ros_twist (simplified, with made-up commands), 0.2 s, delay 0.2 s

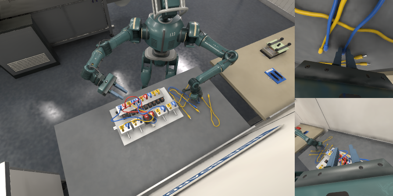R 659 -193 1266, 29 87 -41, 95 -32 0, 32. L 443 324 895, 17 39 -91, -92 39 0, 13. Base. Camera 1060 -34 1955, -50 -4 -87, -10 100 1

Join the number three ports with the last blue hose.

right_twist: {linear: {x: 0.000, y: 0.000, z: 0.000}, angular: {x: 0.00, y: 0.00, z: 0.00}}
right_gripper: {position: 0.032}
left_twist: {linear: {x: -0.001, y: -0.001, z: 0.015}, angular: {x: 0.00, y: 0.00, z: 0.00}}
left_gripper: {position: 0.000}
cmd_vel: {linear: {x: 0.000, y: 0.000}, angular: {z: 0.00}}
